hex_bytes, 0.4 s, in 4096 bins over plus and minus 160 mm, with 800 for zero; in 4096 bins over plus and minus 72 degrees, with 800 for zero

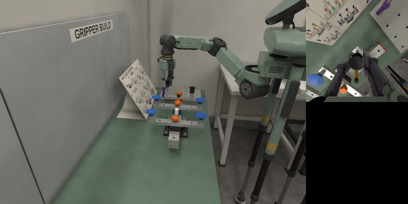R 80 438 1119, 1 100 0, 82 0 57, 32. Base. Camera 644, -1 45 89, 100 1 0

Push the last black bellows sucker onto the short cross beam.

7FC7FF82680380B7FFD21800800800
